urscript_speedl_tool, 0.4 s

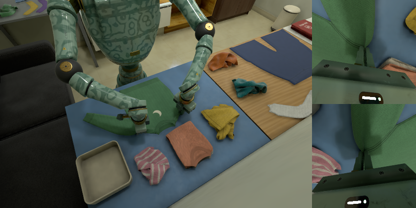R -63 732 330, 1 100 -1, -21 1 98, 5. L 156 732 442, -1 100 0, 66 0 -75, 5. Base. Camera 746, 2 83 56, 100 -2 0

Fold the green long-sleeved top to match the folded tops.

speedl(in_tool([0.000, 0.000, -0.002, 0.00, 0.00, 0.00]), a=5) # right
rq_move(253) # right
speedl(in_tool([0.000, 0.000, 0.003, 0.00, -0.01, 0.00]), a=5) # left
rq_move(254) # left
set_base([0.000, 0.000, 0.000])
